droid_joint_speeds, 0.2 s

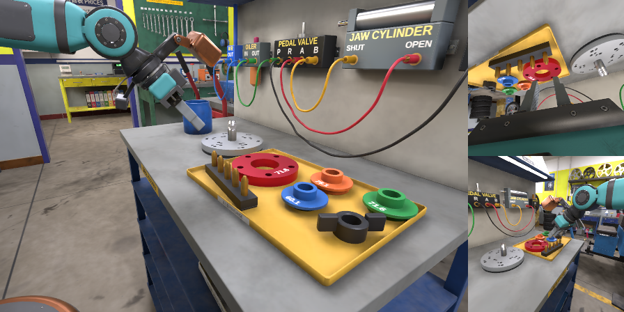R joints 1 -17 113 0 44 0, 622 -14 138, 64 -2 -77, 2 100 0, 29. Camera 503 -564 262, 33 88 -34, 93 -36 0

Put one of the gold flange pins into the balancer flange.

[-0.02, 0.14, 0.09, -0.01, -0.10, 0.02, 0.74]
